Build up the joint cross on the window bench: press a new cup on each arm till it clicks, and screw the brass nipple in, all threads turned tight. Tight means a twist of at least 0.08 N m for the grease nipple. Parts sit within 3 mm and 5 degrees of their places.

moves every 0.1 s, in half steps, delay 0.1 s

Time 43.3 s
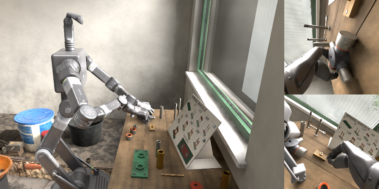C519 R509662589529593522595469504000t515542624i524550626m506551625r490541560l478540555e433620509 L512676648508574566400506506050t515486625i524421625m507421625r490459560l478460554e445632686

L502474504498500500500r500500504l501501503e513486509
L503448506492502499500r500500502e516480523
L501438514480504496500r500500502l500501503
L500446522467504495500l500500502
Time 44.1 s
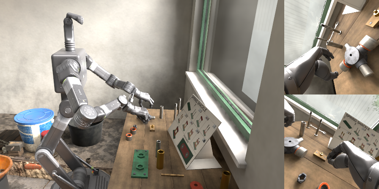C519 R509663590529593521595469504000t515542624i524550626m506551625r490541560l478540555e433621509 L512661652516590541401513508047t515484625i524422626m506423625r490459566l479461559e443630702

R506546568 L501500528459510494500t500495500i500505500m500505500e460502566
R505550574 L501510528459510494500t500495500i500505500m500505500e456502566
R504546570 L501522528459512494500i500505500m500505500e450504563
R504540560 L501536528459512494500t500495500i500505500m500505500e443506558
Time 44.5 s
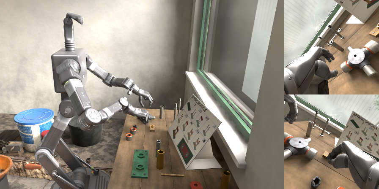C519 R509671602529593522595469504000t515542624i524550626m506551625r490541560l478540555e436629519 L512661656522597513403521510034t515478625i524429626m506429625r490459566l479461559e435631716

R503526536 L500546526459512492500t500495500i500505500m500505500
L500558526461512494500t500495500i500505500m500505500
R502504502 L500556522467512495500t500495500i500506500m500505500
L502546518473510494500t500495500i500506500m500505500
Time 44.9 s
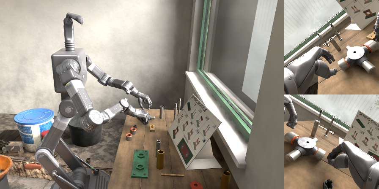C519 R510675608529593522595469504000t515542624i524550626m506551625r490541560l478540555e437634526 L512670660526596486405528512023t515473625i524435626m506435626r490459566l479461559e422633726

L503530512t500495500i500506500m500506500
L503516506492502499500t499495500i500506500m500506500
Lt499495500i500506500m500506500
Lt500495500i500506500m500506500
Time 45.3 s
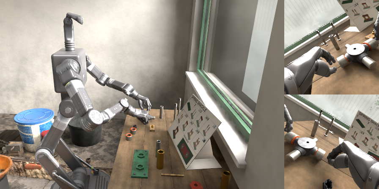C519 R510675608529593522595469504000t515542624i524550626m506551625r490541560l478540555e437634526 L512675661527593475406531512010t515467625i524442626m506442626r490459566l479461559e418634729

Lt500494500i500506500m500506500
Lt500494500i500505500m500505500
Lt500494499
Li499503499m500503499
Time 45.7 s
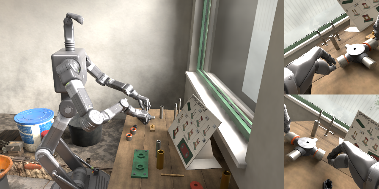C519 R510675608529593522595469504000t515542624i524550626m506551625r490541560l478540555e437634526 L512675661527593475406531512000t515461625i524448626m506449626r490459566l479461559e418634729

Lt501491497i499505498m500504498r500500499l500500499
R504504502 Lt502485494i498508496m499508495r500500497l500499498
Lt501490496i499505498m499505497l501499497
Lt500497499i499501499m500502499r500500497
Lr500500497l501499498
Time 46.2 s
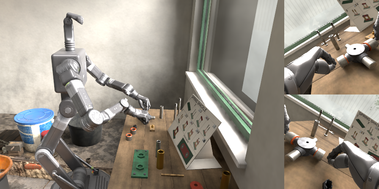C519 R510675608529593522595469504000t515542624i524550626m506551625r490541560l478540555e437634526 L512675661527593475406531512000t515457624i524451625m506451625r490459564l479460557e418634729

Lr500500497l500500498
Lr500499498l500500498
R501508508 L502510500l500500499
R501516516 L502518496
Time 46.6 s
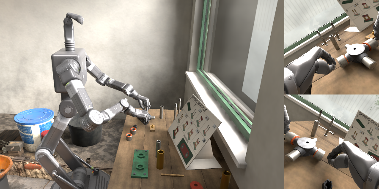C519 R510675608529593522595469504000t515542624i524550626m506551625r490541560l478540555e437634526 L512675661527593475406531512000t515458624i523450625m507450625r490459560l479460554e418634729

R500520522 L501522490
R500516524 L501516486l500500501
R502508524 L501508484m499501500
R504504520e511500513 L501504484
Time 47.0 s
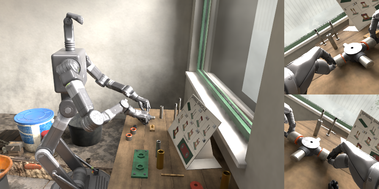C519 R510678612529593522595469504000t515542624i524550626m506551625r490541560l478540555e437636529 L512677658527593475406531512000t515459624i523450625m507450625r490459560l479460555e418636727

R502504520e511498511 L501504484m499501499
R500504524 L500504482
R499504528t501503498 L500504478t501497499
R499504530 L498504474
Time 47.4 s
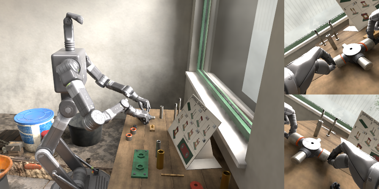C519 R511677613530593521595469503000t514541625i523547624m506550625r490541560l478540555e439636531 L512677657528593477406531511000t514459624i522452624m506450625r490458560l478460555e418637725

R497504532t501504498 L497506470498504500500i501499501
R497504532i502503501 L495506470m501502500
R495506533t501504499 L495506468
R495506533 Lt501496498i502497501
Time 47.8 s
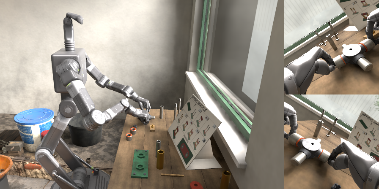C519 R511677614530593520595468503000t513539624i522545623m506549625r490541560l478540555e439637532 L513677657528593478406531511000t513461624i522454624m506451625r490458560l478460555e418637724

Ri502505502 Lm500501499
R493506533
R493506531t501504498 L493506471i503495502
R492506525i503506502 L494506476
R491506515 L495506484t501495499i503494502
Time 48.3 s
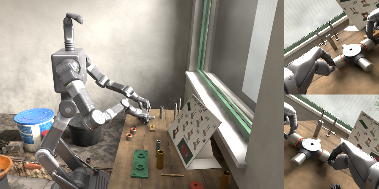C519 R511677614530593520595468503000t513538624i522545623m506549625r490541560l478540555e439637533 L513677657528593478406531511000t513462624i522455623m506451624r490458560l478460555e418637724

R492504505 L496506496
R494506497 L496506504t501496499
R497504490 L499506510
R499504486 L501506514
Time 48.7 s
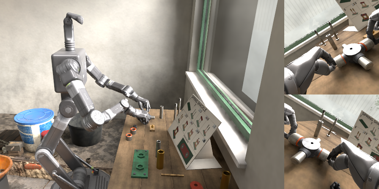C519 R510677613530593522595469504000t514540623i524550625m506550625r490541560l478540555e438637531 L512677658527593476406531512000t514460624i524452624m506451625r490458560l478460555e418636726

R501504488 L503504514
R501504494i499499500 L503502512
Li499501500
hold
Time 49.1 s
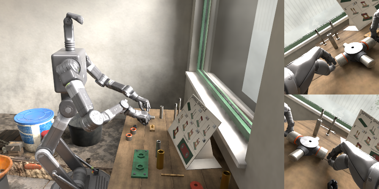C519 R510678611529593522595469504000t514540623i524550625m506550625r490541560l478540555e437636529 L512678660527593476406531513000t514460624i525450625m507450625r490458560l478460555e417636727

hold
R482502502497496494500 L501486508
R460502504497490486500t499503500e478500478 L501466514i500501500e508476523
R445502511496486482500i500499500 L502450520
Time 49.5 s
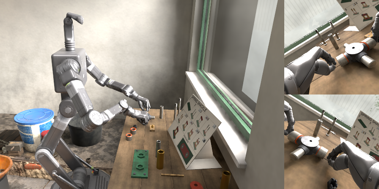C519 R508677611531592522594467506000t514540623i524550625m506550625r490541560l478540555e437636528 L512675661527593476406531513000t514460624i524450625m507450625r490458560l478460555e417635728

R450502519497486484500 L502450520
R471502535497490490500i499498499 L504450520t499507501i501492502m500492502r500501501l500500501
R498504544500494496500 L504458518t499523502i503477502m500476502r500500502l500500502
R527504532500494500500 L503476512t499534501i502466501m500465501l500500503
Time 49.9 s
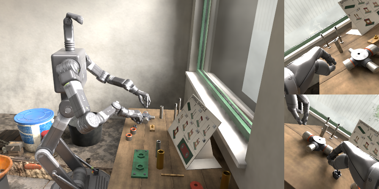C519 R500677616538589523590458514000t514540624i524549625m506550625r490541560l478540555e432638526 L512665664527593476406531513001t514463624i525447626m507447626r490459561l478460555e418629733

R545504508498490502500 Lt500529500i501471499m500471499r500500502l500500502
R556504495498486502500m500501500e537468489 Li497482498m500483499r500500502l500500502
R560504496498486504500e541464490 Lt501506499
R560504502498484504500e544464496 L502504502r500500502
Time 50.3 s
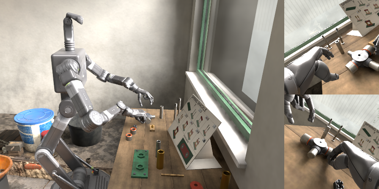C519 R508677617536590525589459521000t514540624i523549625m506549624r490541560l478540555e436637528 L512662665527593476406531513065t514494625i525414626m507414626r490459564l478460558e419628735

R559502509501482506500 Ll501501501
R556502515499482506500
R552502521498482504500 Lt501499500m500499499r500501501
R549502530498482504500
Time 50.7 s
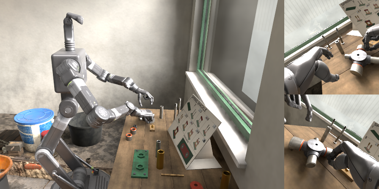C519 R518677619529591528587462531000t513540624i523547624m506550625r490541560l478540555e445630529 L512662665527593476406531513066t514495624i523413626m507413626r490459565l479461559e419628735

R546502536498482504500
R538502539498482504500
R530502537498484504500
R518502524
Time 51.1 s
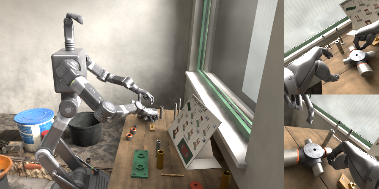C519 R526677625523592531583465543000t513540624i523547624m506550625r490541560l478540555e454624535 L512663665527593476406531513066t515494624i523413626m507412625r490460566l479461559e419628735

R509502513500496500500
hold
hold
hold
R499478494
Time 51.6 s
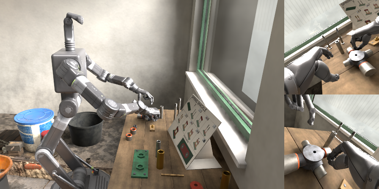C519 R528677627522592531582465545000t513540624i523548624m506550625r490541560l478540555e457622537 L512663665527593476406531513066t515494624i523413626m507412625r490460566l479461559e419628735

R494456482502504502500 L502504498498502500500
R480450462508514499500e477486446 L498502480494508505500
R463464445516524499500 L496500458489514507500
R452480434520530496500t500494501i501509502m500508502r500500501l500500501 L492496438483522512500
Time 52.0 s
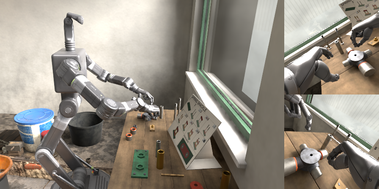C519 R526670624523592533584464541000t513540624i523549625m506551625r490541560l478540555e456620532 L512663663526593474406530514066t515494624i523413626m507412625r490460566l479461559e419627735

R448488433522534494500t500477502i503524503m501524503r500500502l500500502 L491496425479528514500
R446494433520536496500t500466501i501531502m501532501 L490496419479530516500
R445494431520536496500t500471500i500528499m500529499r500500502l500500502 L492496414480530518500
R445494431520536498500i498518498r500500502l500500502e417514451 L492496416480530520500
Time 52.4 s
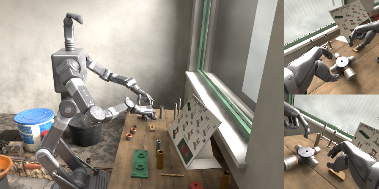C519 R516666611533586539589458517032t513522626i525569628m507571627r490541562l478540556e439628520 L509661648512591459407524527066t515494624i523413626m507412625r490460566l479461559e426625732

R443494431520536500500t501494499 L492496414480530522500
R446492433520534502500r500500502 L490496413480528522500e556484457
R446494435518534504500 L490496411480528522500
R446494435521534506500r500500502l501499501 L492496410482528524500
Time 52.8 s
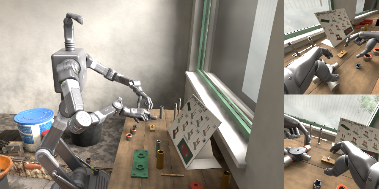C519 R505663597543580541590457489066t514506625i523586626m506587626r490541564l478540558e423630512 L506660630490584447411516543066t515494624i523413626m507412625r490460566l479461559e437622724

R448494437521534506500t501500500i500501500r500499501 L492498410482528524500
R450494438521534506500 L491496408484528526500
R450494442521534506500e451472468 L489498407484528526500
R452494442523532508500e457462466 L489502403486526525500
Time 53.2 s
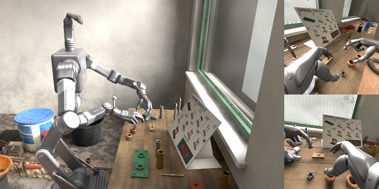C519 R495661584550576542585464463066t515506625i523587626m506588626r490540566l479539559e410628506 L503658612466574442419508558066t515494624i523413626m507412625r490460566l479461559e446624710

R455496444525532508500e461460467 L485512407488524525500
R457496448525530508500 L483528427492516519500
R459496452525530506500 L482540454495508509500
R462494453525530506500 L488532481498502502500
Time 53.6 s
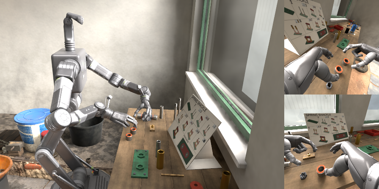C519 R485659572556571542576476440067t515506625i523587626m506588626r490540566l479539559e402621500 L499659593445562444429501570066t515494624i523413626m507412625r490460566l479461559e451625689

R462496455527530506500
R464500457527530506500
R470508463526528504500
R488524479520520502500
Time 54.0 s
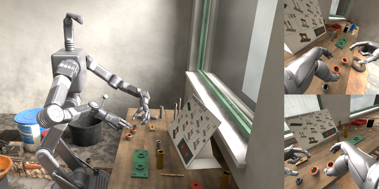C519 R477658562562566543562492422067t515506625i523587626m506588626r490540566l479539559e396614495 L497663591444561444430501571066t515494624i523413626m507412625r490460566l479461559e450627686

R506538495510512501500e493514507
R510532503504506500500
R507518505
hold
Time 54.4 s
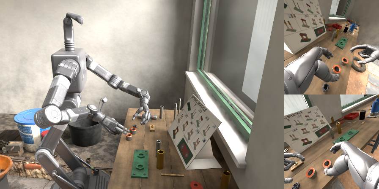C519 R477662559566562542554500416067t515506625i523587626m506588626r490540566l479539559e393616496 L498663591444561444430501571066t515494624i523413626m507412625r490460566l479461559e450627686

R502504502
hold
hold
hold
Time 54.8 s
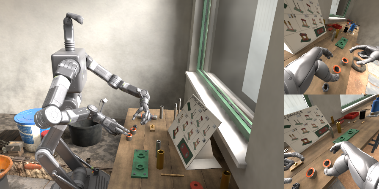C519 R477663559566562543554500416067t515506625i523587626m506588626r490540566l479539559e393616497 L498663591444561444430501571066t515494624i523413626m507412625r490460566l479461559e450627686

R509516505 L496518496
R515530511 L489530491
R519538512 L485540485
R521540512t500502500i500499500m500497500 L487540485t500497500i500502500m500503500
R519542512t500504500i500497500m500495500 L485542485t500495500i500504500m500505500
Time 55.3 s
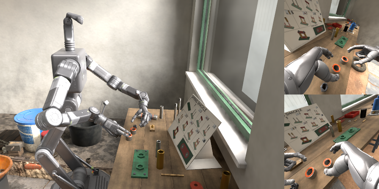C519 R479667560566562542554500416067t515506625i523587626m506588626r490540566l479539559e393621499 L496667589444561444430501571066t515494624i523413626m507412625r490460566l479461559e448629684

R519540514t500504500i500494500m500495500 L485542485502500502500t500495500i500504500
R519536514t500504500i500496500m500495500 L487540487t500495500i500504500m500505500
R517534512t500504500i500496500m500495500e509516511 L489534489500500500500t500496500i500505500m500505500
R511522509t500504500i500496500 L493524495t500498500i500501500m500501500
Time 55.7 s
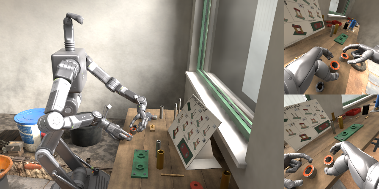C519 R482675563566562542554500416058t515510625i523583626m506582626r490540566l479539559e393628504 L492675586444562445430499571057t515489624i523417626m507417625r490460566l479461559e446631680

Rt500499500i500500499m500499500 Lt500490499i500505499m500504499r500500498l500500499
R502504502t500506499i500497499m500497499 Lt500499500i500501500m500501500r499500500l500500501
Rt500501500i500498500m500497500 Lt500493500i500505500m500505500r500500499l500500499
Rt500505500i500495500m500495500 L502502502t500500501i500502501m500501501r500500501l500500501
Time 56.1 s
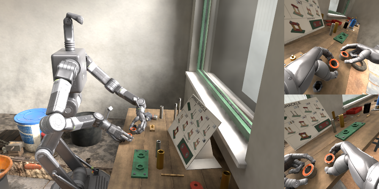C519 R484677564566562543554500416052t515513624i523580625m506579625r490540566l479539559e394629505 L491678585444562445430500571045t515482624i523422625m507421624r490460565l479461559e445633679

Rt500504500i500496500m500495500 Lt500496500i500505500m500504500r500500501
Ri500495500m500495500 Lt500496500i500505500m500504500
Rt500504500i500496500m500495500 Li500506500m500505500
Rt500504500i500496500m500498500 Lt500501500i500506500m500505500
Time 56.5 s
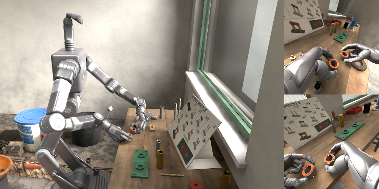C519 R484677563566562542554500416041t515518624i523575625m506573625r490540566l479539559e394629505 L491677585444562445430500571039t515480624i523426626m507425625r490460566l479461560e445633679

Rt500504500i500496500m500501500 Li500501500m500501500
Rt500499500i500496500 Lt500491498i500504499m500503499r500500499l500500499
Rt500501500i500501500m500498500 Lt501480496i499507498m499505498r500500497l501500497
Rt500510498i500497499m500494498r500500499 Lt502474493i499511497m499509497
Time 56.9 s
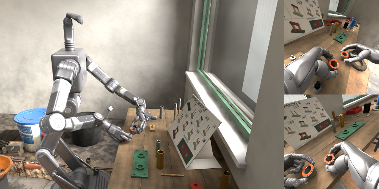C519 R484677563566562542554500416038t515519625i523572625m506573626r490540566l479539559e394629505 L491677585444562445430500571037t515481624i524428626m507428625r490460566l479461560e445633679

Rt501519496i499493498m500490497r500500497l500500497 Lt502477494m499510497r500500497
Rt502524494i499489498m499488496 Lt502477494i499512497m500511497r500500497l501500497
Rr500500497l501500497 Lt502478494
Rt502523494i499489498r500500497l501501498 Lr500500497
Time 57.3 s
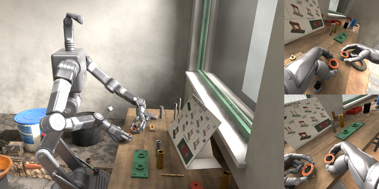C519 R484677563566562543554500416035t515521624i523571625m507571625r491540563l479539557e394629505 L491677585444562445430500571034t515477624i524429625m506428625r490460562l479461557e445633679

Rl501501498 Lr500500497l500500498
Rr500500497l500500498
Rr499500497l500500498 Lr500499497l500500498
hold
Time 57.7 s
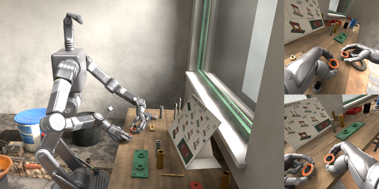C519 R484677563566562542554500416034t515521624i523570625m506570625r491540560l479540554e394629505 L491677585444562445430500571034t515477624i524429625m506428625r490460559l479461554e445633679

R505488506498498502500r500501498l500501498 L505488506502498498500
R511462509496496504500 L507460513506496495500t503478494r499499499l500499499
R526444520493488509500 L511440531511494489500e524466568
R541442532487478515500r499501499l500501499 L517438553518490480500
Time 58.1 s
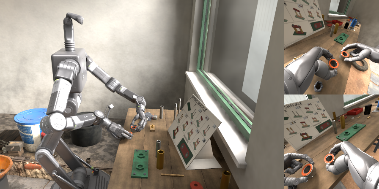C519 R485673564564564543556500417034t515521624i523570625m506571625r491541558l479541552e395628505 L492673586446564445428500570034t515477624i524429625m506428625r490459557l479460552e446632682

R552448541484472520500 L520448566524486476500r500498499l500499499
R554452545482470520500 L521452570528484475500
R555458547480470518500r500501499 L520458568530484475500
R555458547480470518500 L520462568530484475500
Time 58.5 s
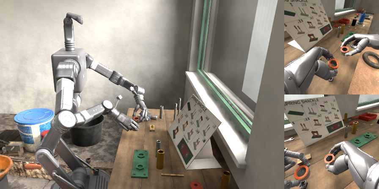C519 R494663572547576545570499429034t515521624i523570625m506571625r490541557l478542551e408626504 L496663599463581454422500563034t515478624i524429625m506428625r490457556l478459551e450622700

R555458547478470518500e588490522 L520470566530484477500
R555458547477470516500e591488528 L520478566530484477500
R555458547475470514500e590488534 L522484566532482479500
R555458549475470512500e588488542 L522490568534482479500
